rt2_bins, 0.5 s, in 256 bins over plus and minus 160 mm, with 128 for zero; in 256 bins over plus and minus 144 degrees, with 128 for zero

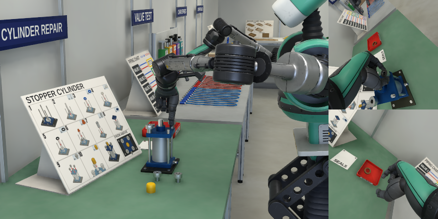R 444 -291 231, 0 0 -100, 100 -1 0, 22, tips 15 22 124, 15 73 126, 7 44 74, -10 40 66, -21 39 59. L 462 70 145, 1 1 -100, -13 99 1, 9, tips 16 -30 124, 15 -64 125, 7 -45 62, -10 -42 56, -22 -41 51. Base. Camera 178 1563 525, 20 -96 -22, -98 -20 0

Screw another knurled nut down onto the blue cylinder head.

0 128 128 128 128 128 128 197 128 128 128 128 128 128 128 128 128 128 128 128 128 128 128 127 127 129 128 128 73 255 128 128 128 128 128 128 128 128 128 128 128 128 128 128 128 128 128 128
